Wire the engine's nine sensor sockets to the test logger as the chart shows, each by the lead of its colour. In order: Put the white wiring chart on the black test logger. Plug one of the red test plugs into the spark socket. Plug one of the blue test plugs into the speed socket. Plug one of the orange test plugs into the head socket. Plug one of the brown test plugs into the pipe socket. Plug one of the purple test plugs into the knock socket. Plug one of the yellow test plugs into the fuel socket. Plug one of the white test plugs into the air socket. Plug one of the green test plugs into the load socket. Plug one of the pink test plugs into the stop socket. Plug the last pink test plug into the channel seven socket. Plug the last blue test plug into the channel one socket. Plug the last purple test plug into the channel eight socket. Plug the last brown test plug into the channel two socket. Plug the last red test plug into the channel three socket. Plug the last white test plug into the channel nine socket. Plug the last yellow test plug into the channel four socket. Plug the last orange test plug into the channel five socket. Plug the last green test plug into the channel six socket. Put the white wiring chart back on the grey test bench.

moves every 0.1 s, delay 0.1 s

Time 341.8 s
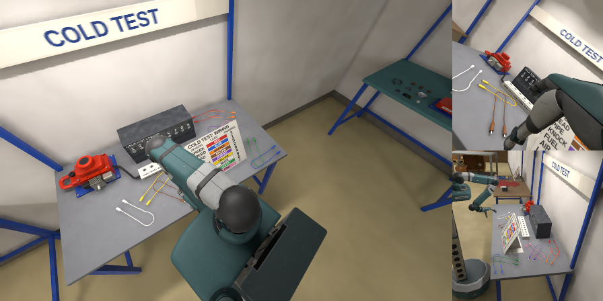C555 R451722330463588528435453560096t515488623i521606624m504606625e443626341 E452556

hold
B503500500
B513500500
B525500500
B537500500
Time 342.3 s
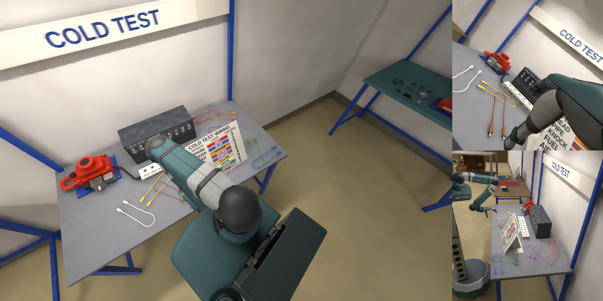C555 R450722330462588528436453560096t515488623i521606624m504606625e443626341 E452556

B548500501
B556500501
B561500501
B564500501
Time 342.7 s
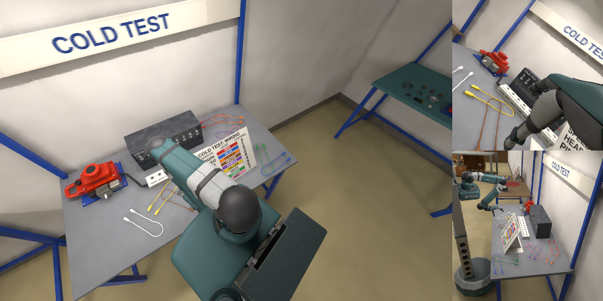C555 R451722330463588528435453560096t515488623i521606624m504606625e446626339 E452556

B566500501
B563500500
B558500500
B552500501
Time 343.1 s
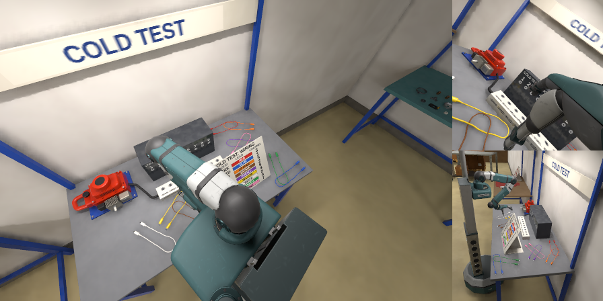C555 R451722329463588528435454561096t515488623i521606624m504606625e444626341 E452556

B542500501
B531500500
B519500500
hold
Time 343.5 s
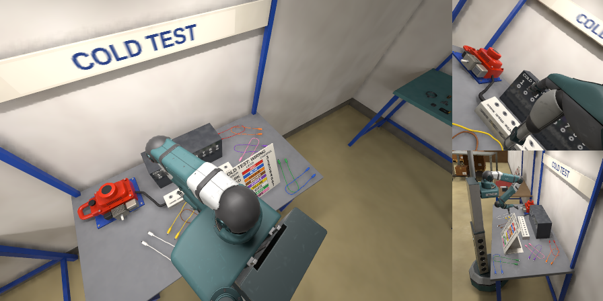C555 R451722329463589528435454561096t515488623i521606624m504606625e445626340 E453556

hold
hold
hold
hold
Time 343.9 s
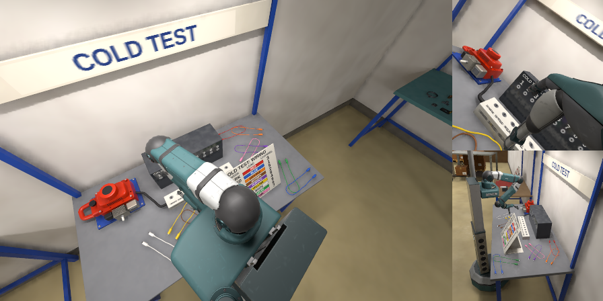C555 R450722330463588528435453560096t515488623i521606624m504606625e443626342 E452556

R500501500
R501506500e500506500
R500513500e500513500
R500516500e500516500
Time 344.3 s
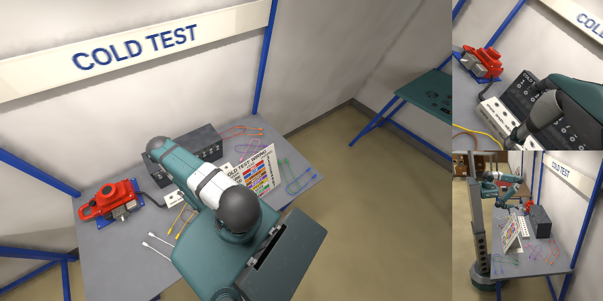C555 R451723330463588528435453560096t515488623i521606624m504606625e443626341 E452556

R500511500e500512500
R500505500
hold
hold
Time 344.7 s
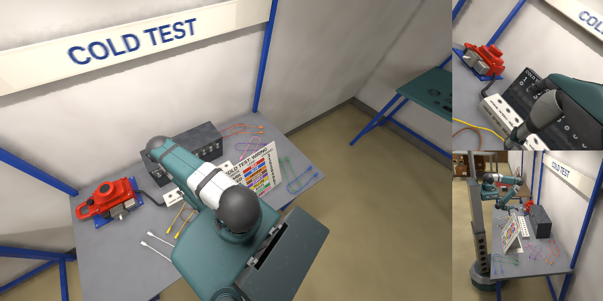C555 R451722330463588528435453560096t515488623i521606624m504606625e443626341 E452556

R500500500
hold
E504502
E523511
E552524
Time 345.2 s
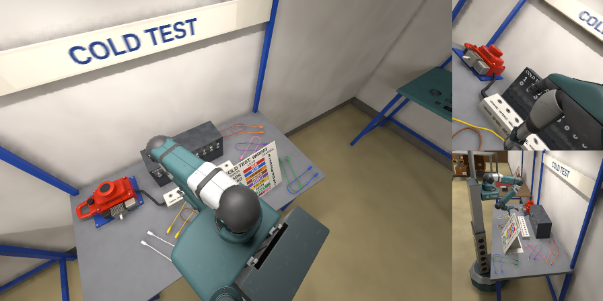C555 R451722330463588529436453561096t515488623i521606624m504606625e444626342 E453556

E576536
E581538
E563530
hold
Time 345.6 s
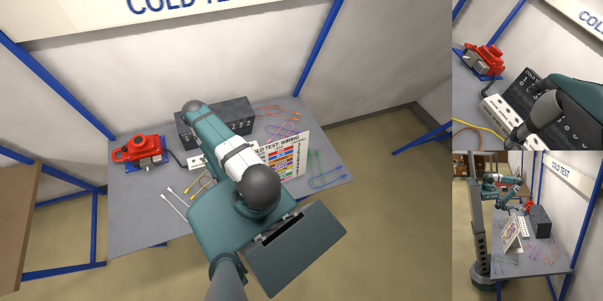C563 R481720343473588538456453577096t515488623i521606624m504606625e478624356 E470564

hold
hold
hold
hold
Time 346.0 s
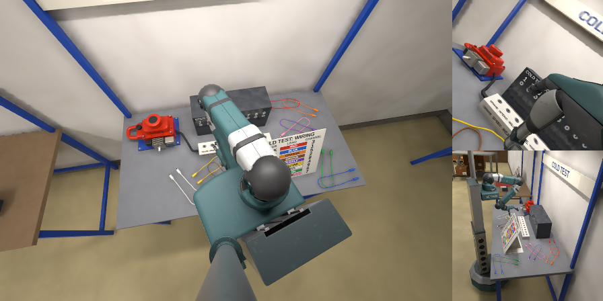C566 R490720345476588540463453580096t515488623i521606624m504606625e488624358 E475566

hold
Rt500501500i500499500m500499500
R503496503497501498500t500511501i500488501m500488500
R506492506494502495500i500487501
R510486509491503492500t500514501i500487500m500488500
R513483511488503490500t500513500i500488500m500488500
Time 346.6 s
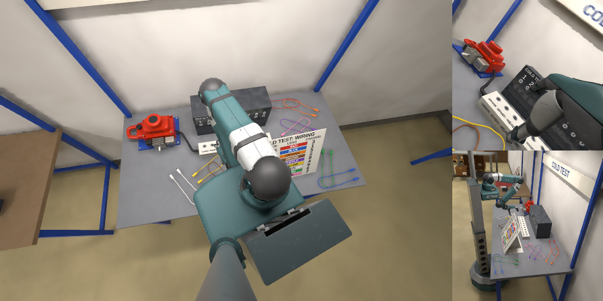C566 R492718346480591537463458583085t515496624i521595625m504597625e490618360 E475566

R512485509489503491500t500513500i500488500m500488500
R507492504494501495500t500511500i500495500m500488500
Rt500505500i500495500m500495500
Rt500499500i500499500m500499500
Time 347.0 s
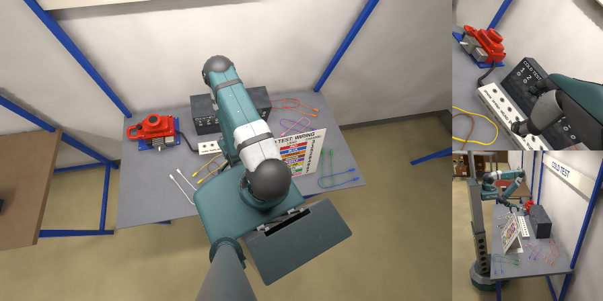C566 R496713349492597524462474589055t515512624i521582625m504582625e495599362 E475566

Rt500506500i500494500m500498500
Rt500502500i500498500m500498500
R501500502499500500500t500508499i500495499m500496499
R502501508497501498500t500499500i500501500m500499500
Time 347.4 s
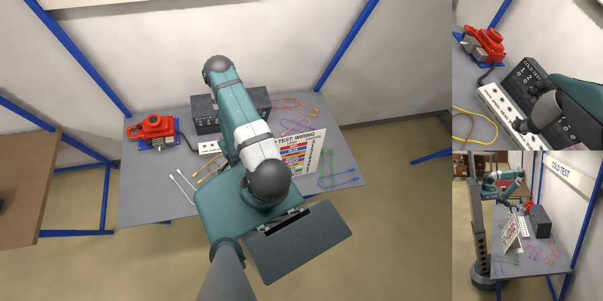C566 R496713349492597524462475589049t515515624i521578625m504580625e495599362 E475566

R503503516495502496500
R507504525491503494500
R512503532488503492500
R522497536485504489500
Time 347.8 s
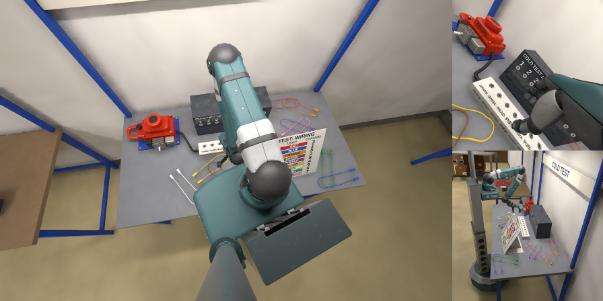C566 R499715356499599515464486592049t515515624i521579625m504579625e499590362 E475566

R532491538482504488500
R541484534482505489500
R547479528482504491500
R552476520483504492500
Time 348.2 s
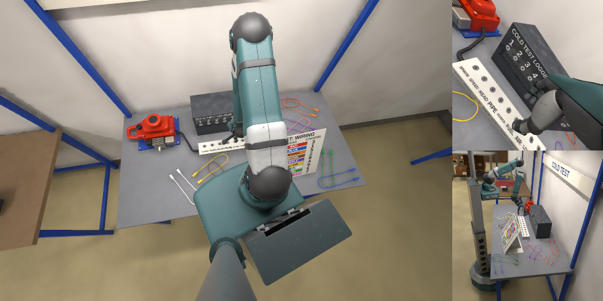C566 R513710370515598490470514594050t515515624i521579625m504579625e515568357 E475566

R556473514484504494500
R557472508486504496500
R557473502487503497500
R557474497488502498500
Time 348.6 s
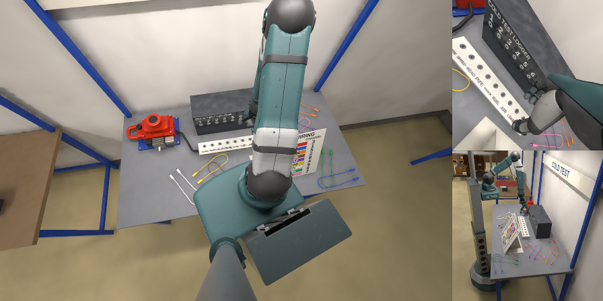C566 R536699375521592467477537590050t515515624i521579625m504579625e531554348 E475566

R558474494489502499500
R559475490489503500500
R558477485490503501500
R557480479491503502500
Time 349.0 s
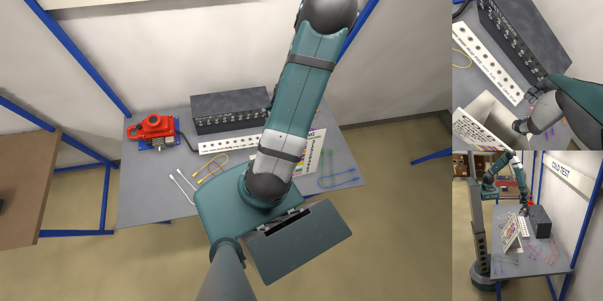C566 R557689372521586454480550584050t515515624i521579625m504579625e545548339 E475566

R553485475492503503500
R544494478494502503500
R533504484495500503500
R518513494
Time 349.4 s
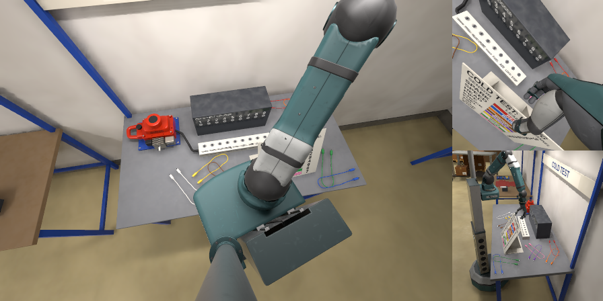C566 R580682362515581443481559578050t515515624i521579625m504579625e556546332 E475566

R505516502
R500511503
R499504501
hold
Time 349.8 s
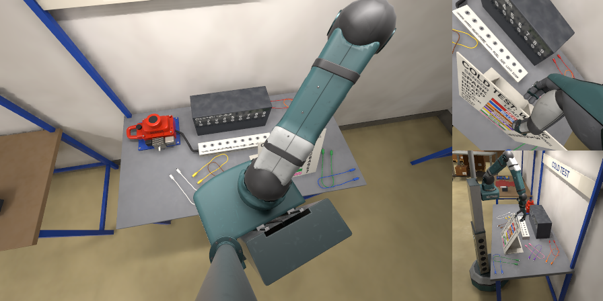C566 R583687361515580441480560577050t515515624i521579625m504579625e561551334 E475566

hold
R500508497
R501517493500501500500
R501522491
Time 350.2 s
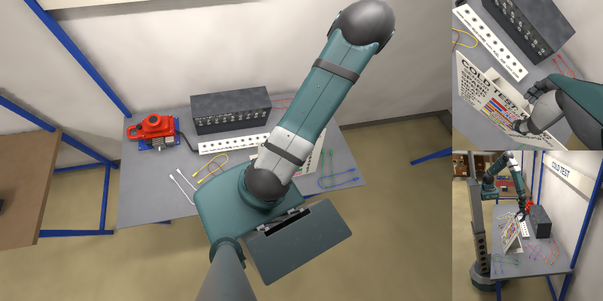C566 R583689361515580441480560577050t515515624i521579625m504579625e561551335 E475566

R501523490500501500500
R501522491500501500500
R501518493500501500500
R501510496
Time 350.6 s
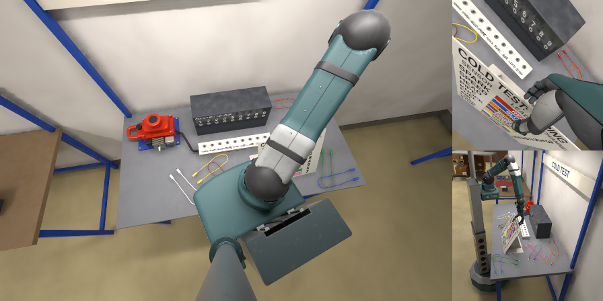C566 R583699357513580441481561577050t515515624i521579625m504579625e565557338 E475566

hold
hold
hold
Rt500505500i500495500m500495500
hold
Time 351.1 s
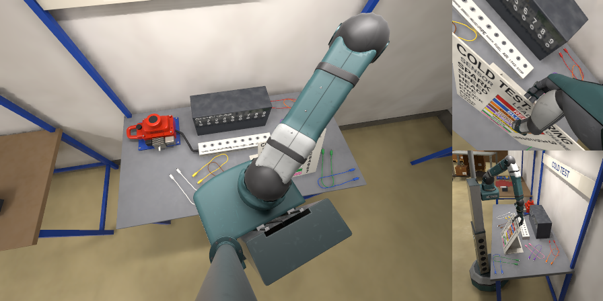C566 R583700356513580441482560578050t515515624i521579625m504579625e567559339 E475566

Rt500505500i500495500m500495500
Rt500504500i500495500m500495500
Rt500504500i500495500m500495500
Rt500504500i500495500m500495500
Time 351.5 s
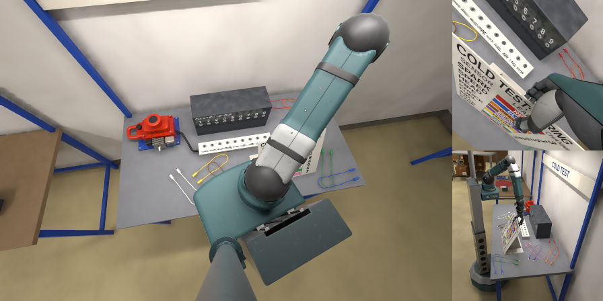C566 R583700356513580441482560578038t515520625i521573625m504573625e566559339 E475566

Rt500504500i500495500m500495500
R500499500t500505500i500495500m500495500
R500491500t500505500i500495500m500495500
R499481500t500505500i500495500m500495500
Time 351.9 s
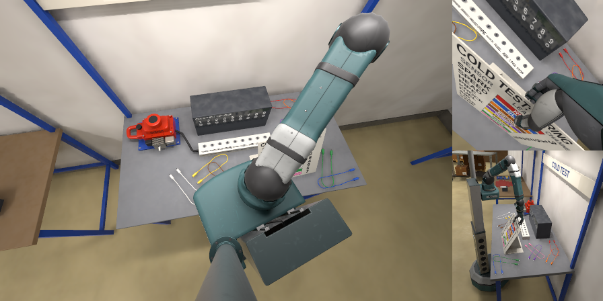C566 R583700356513580441482560578027t515524625i521567625m504567625e566559339 E475566

R498469502t500505500i500495500m500495500
R497460504t500505500i500495500m500495500
R495453506t500505500i500494500m500500499
R493450509500499500500t500505500i500494500
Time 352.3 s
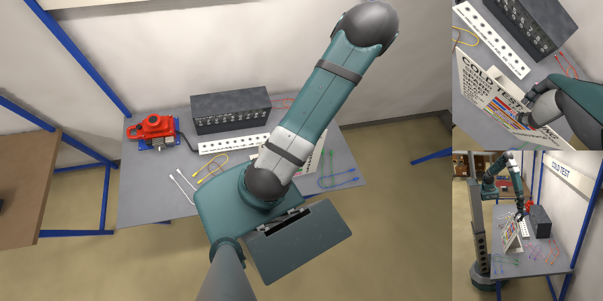C566 R583688357514580441482560578016t516530625i521561626m504561626e561550333 E475566

R491449511t500505500i500494500m500502500
R489449512t500505500i500494500
R488450514499499500500t499505500i500494500
R487451517t499505500
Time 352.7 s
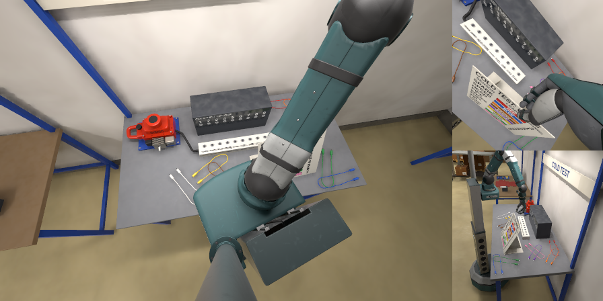C566 R579666361515580442481560578007t516536625i521554626m504562625e551538323 E475566

R483455522499499500500t500506500
R478461527t500505498i500496498m500497499
R473468532t502514494i499490496m500494498
R470474536t503524489i498483492m500490497
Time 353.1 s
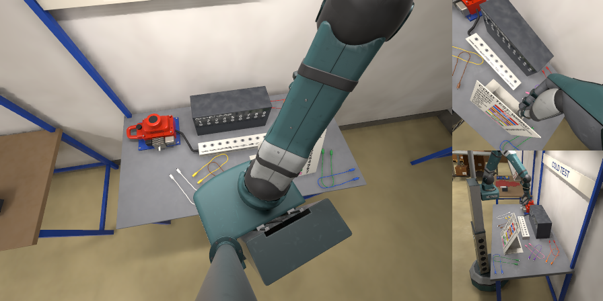C566 R571647371515580442480560577001t515541625i521551626m504562625e543533317 E475566

R469481538500500500500t504529485i497480490m500490496
R468486539
R467490540500501500500t506523488
R466493541500502500500
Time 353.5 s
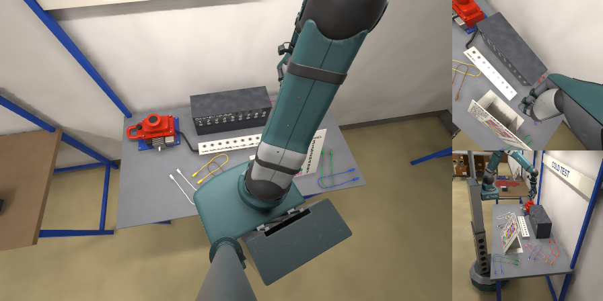C566 R558638386516580442479560577000t512550621i522546624m504555623e538534322 E475566

R466497540500503500500
R466499540500503500500i497486492
R466500541500503500500
R466500541501504500500
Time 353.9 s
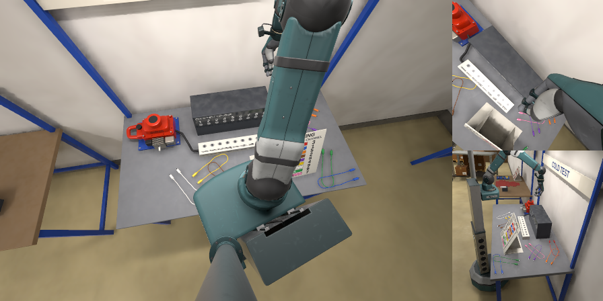C566 R543636404513579441482561577000t512550621i522545623m504556623e534541333 E475566

R466501541501505500500
R466501541501505500500
R466502541500505500500
R467504539500506500500
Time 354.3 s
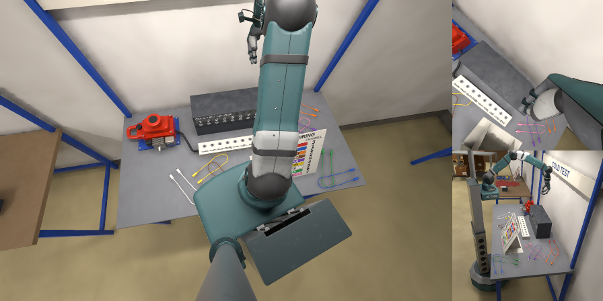C566 R528636422510580440487561579000t512550621i521545623m504556623e528551346 E475566

R472511533501505500500
R479518525501504500500
R489520513
R497519505
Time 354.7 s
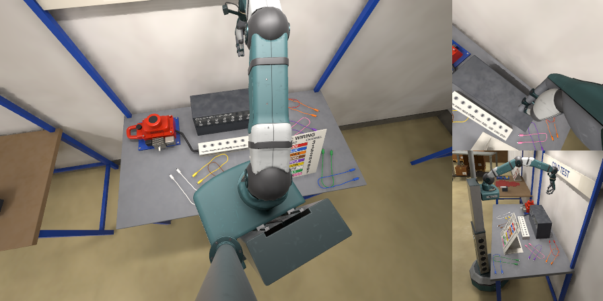C566 R516640436505579440493561579000t512550621i521545623m504556623e523567357 E475566

R500514502
R500509503
R499505505
R499504506
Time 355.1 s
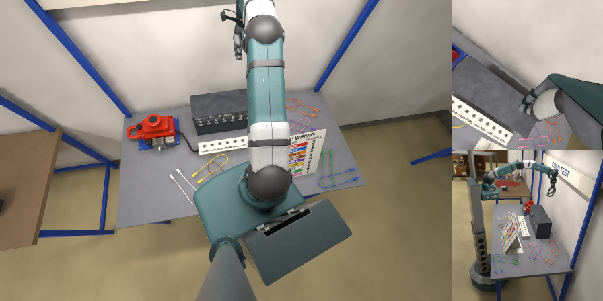C566 R515646438505580440493560579000t512550621i521545623m504556623e522571359 E475566

R499504506
R499504505
R499503504
R500502503
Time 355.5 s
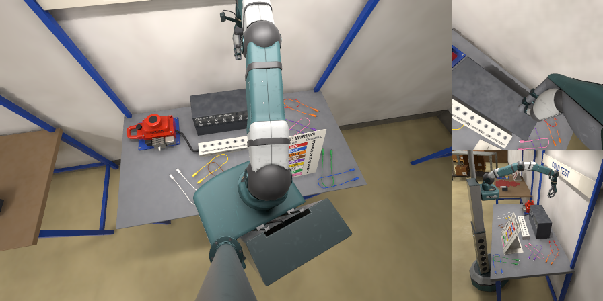C566 R514648440505580440493560579000t512550621i521545623m504556623e522576361 E475566

hold
hold
hold
Rt506515492i498490495m501497498
Rt504494501i500507501m500509501
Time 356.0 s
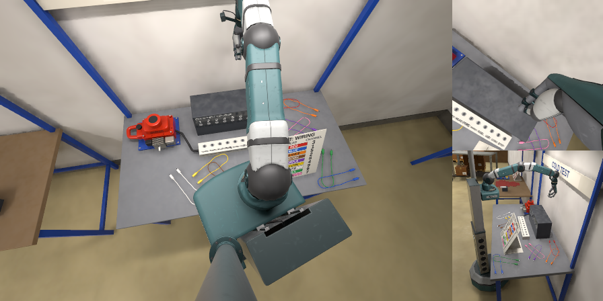C566 R514648441505580440493560579000t512550621i521545623m504556623e522577362 E475566

Rt503472504i501527503m500516502
Rt503467504i501534502m500520502
Ri501529502m500516501
Rt501481500i499516499m500512500
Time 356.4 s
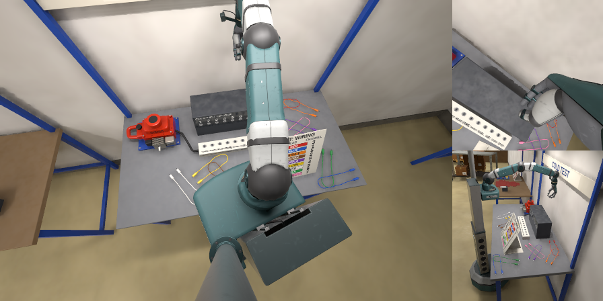C566 R514648441505580440493560579023t514530624i522566626m504570625e522577362 E475566

hold
hold
Rt500498500
hold
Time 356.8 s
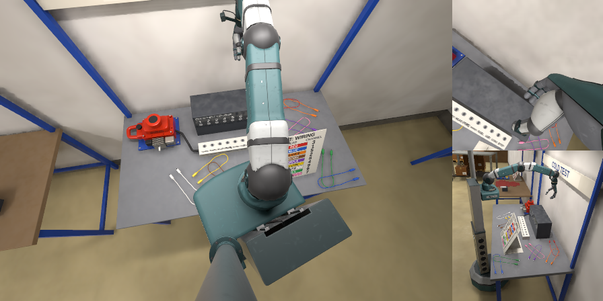C566 R514648441505580440493560579055t515512624i521582625m504582625e522577362 E475566

hold
hold
R499497501502500500500
R499492503505500500500
R499483505509500501500
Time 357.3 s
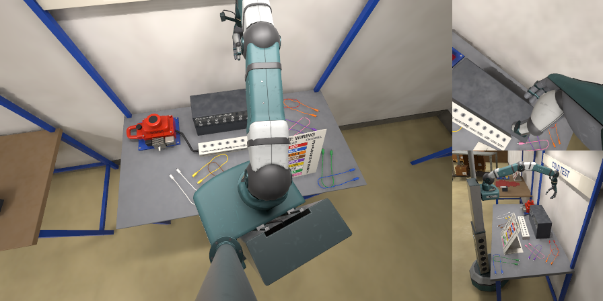C566 R514648441505581442493559581056t515512624i521582625m504582625e522576361 E475566

R499474506514500501500
R499463503517500501500
R500453497519500501500
R503454483518500501500
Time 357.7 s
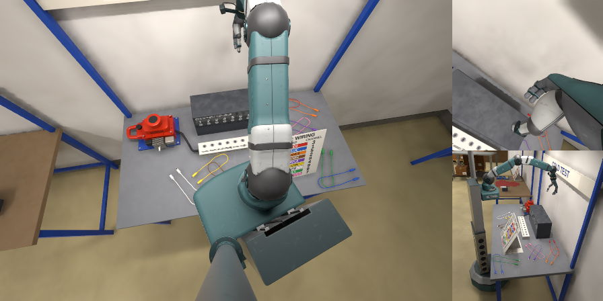C566 R514635444504591460493541591056t515512624i521582625m504582625e523562354 E475566

R506463463516501501500
R508476451512501501500
R508487451508501500500
R507495461504501500500
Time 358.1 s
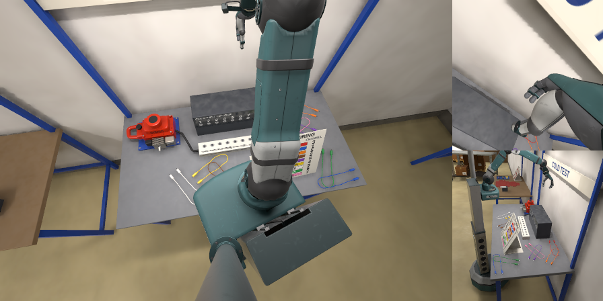C566 R516622430503598481493519598056t515512624i521582625m504582625e524539331 E475566

R505499472502501500500
R503500483
hold
hold
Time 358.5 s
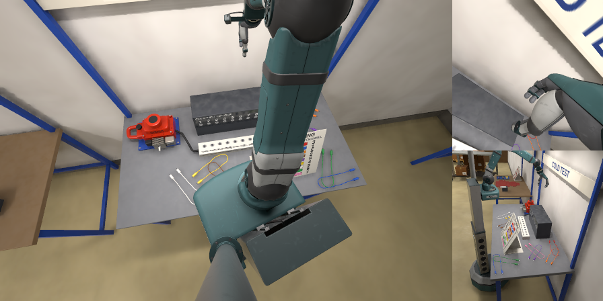C566 R518621419502599485494515599056t515512624i521582625m504582625e525531317 E475566

hold
hold
hold
R506504496499500499500
